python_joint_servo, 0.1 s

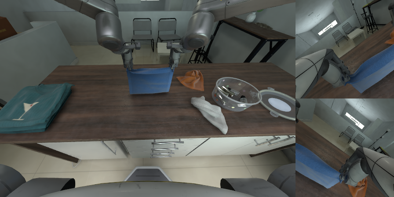R joints 123 61 -113 107 -102 48 -105, 632 -133 1087, 10 4 -99, 99 6 10, 0, tips 16 36 133, 24 50 134, 5 51 135, -11 51 132. L joints 132 52 -123 107 -100 44 -93, 624 97 1087, 10 -4 -99, -99 0 -10, 0, tips 16 -35 134, 24 -51 135, 8 -53 136, -11 -51 132. Torso joints 683. Base. Head 0 49. Camera 134 0 1379, 66 0 -75, 0 -100 0
right.servo_j([2.142, 1.073, -1.972, 1.866, -1.775, 0.841, -1.827])
right.gripper.move(0.000)
right.move_thumb(0.016, 0.036, 0.133)
right.move_index(0.024, 0.050, 0.134)
right.move_middle(0.005, 0.051, 0.135)
right.move_ring(-0.011, 0.051, 0.132)
left.servo_j([2.298, 0.913, -2.141, 1.865, -1.737, 0.776, -1.626])
left.gripper.move(0.000)
left.move_thumb(0.016, -0.035, 0.134)
left.move_index(0.024, -0.051, 0.135)
left.move_middle(0.008, -0.053, 0.136)
left.move_ring(-0.011, -0.051, 0.132)
torso.move(0.683)
base.move(0.000, 0.000, 0.000)
head.move(0.001, 0.849)

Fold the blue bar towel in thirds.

right.servo_j([2.131, 1.075, -1.978, 1.954, -1.854, 0.858, -1.718])
right.move_thumb(0.021, 0.076, 0.113)
right.move_index(0.018, 0.029, 0.122)
right.move_middle(0.005, 0.039, 0.127)
left.servo_j([2.292, 0.900, -2.148, 1.951, -1.826, 0.789, -1.493])
left.move_thumb(0.021, -0.076, 0.114)
left.move_index(0.018, -0.029, 0.122)
left.move_middle(0.005, -0.039, 0.128)
left.move_ring(-0.011, -0.052, 0.132)
head.move(0.002, 0.849)
